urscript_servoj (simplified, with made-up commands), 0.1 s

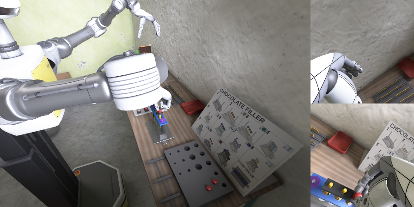R joints 96 54 -95 107 -110 66 -93, 583 -115 199, -14 4 -99, 98 -12 -15, 6, tips 17 39 134, 26 62 136, 7 60 135, -11 43 71. L joints 79 65 -42 112 73 -97 59, 655 251 473, 0 0 -100, -100 0 0, 104, tips 9 10 133, 25 -112 135, 6 -113 135, -11 -113 131. Torso joints 744. Base. Camera 371 -698 697, 24 76 -60, 94 -33 -4
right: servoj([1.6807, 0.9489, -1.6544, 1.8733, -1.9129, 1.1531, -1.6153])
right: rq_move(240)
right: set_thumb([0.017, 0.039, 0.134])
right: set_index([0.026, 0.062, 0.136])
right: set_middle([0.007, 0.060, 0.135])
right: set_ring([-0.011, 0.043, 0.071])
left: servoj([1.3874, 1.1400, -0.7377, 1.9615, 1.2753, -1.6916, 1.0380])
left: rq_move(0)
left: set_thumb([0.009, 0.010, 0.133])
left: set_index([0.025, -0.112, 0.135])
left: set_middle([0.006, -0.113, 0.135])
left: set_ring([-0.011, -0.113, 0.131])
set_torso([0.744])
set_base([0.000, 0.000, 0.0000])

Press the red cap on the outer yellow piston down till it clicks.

right: servoj([1.6621, 0.9403, -1.6648, 1.8623, -1.9223, 1.1441, -1.6181])
right: rq_move(255)
right: set_thumb([0.018, 0.042, 0.134])
right: set_index([0.025, 0.061, 0.136])
right: set_middle([0.007, 0.059, 0.134])
left: servoj([1.3897, 1.1357, -0.7404, 1.9539, 1.2740, -1.6916, 1.0344])
set_base([0.000, 0.000, 0.0002])
